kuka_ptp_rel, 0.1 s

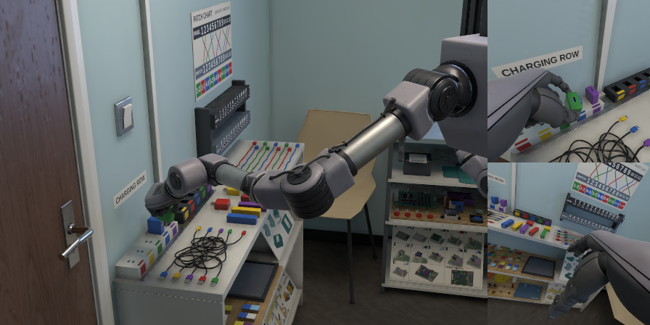R joints 10 -3 122 33 -88 -11, 497 -128 153, 8 40 -91, 86 44 26, 96, tips 15 -12 123, 26 105 124, 5 106 125, -16 106 122, -40 102 103. L joints 2 61 81 66 -38 34, 530 630 133, 35 -37 -86, -82 -57 -9, 9, tips 20 -38 125, 24 -88 125, 5 -34 76, -11 -33 67, -26 -32 61. Torso joints 457. Base. Camera -811 1231 785, 80 -50 -34, -54 -84 -3

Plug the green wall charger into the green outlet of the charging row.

R: PTP_REL {A1 -0.05, A2 -0.04, A3 0.04, A4 -0.02, A5 -0.01, A6 -0.01}
L: PTP_REL {A1 1.86, A2 -0.59, A3 -3.39, A4 2.95, A5 -0.41, A6 -0.90}
L: GRIP(0.0)
